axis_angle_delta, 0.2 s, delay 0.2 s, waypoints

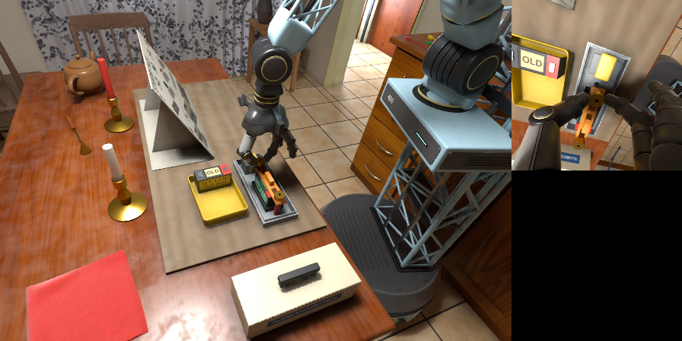R 586 114 105, 0 0 -100, -84 -54 0, 23, tips 0 -24 175, 30 95 176, 0 22 178, -30 95 176. Camera 680 741 648, -10 -72 -68, -100 7 7

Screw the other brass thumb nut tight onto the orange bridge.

position: 0.0 0.1 0.2; rotation: 0.00 -0.01 1.00 47.4; gripper: 2.8; thumb: 0.0 -0.2 0.0; index: 0.0 0.1 0.0; middle: 0.0 0.3 0.0; ring: 0.0 0.0 0.0
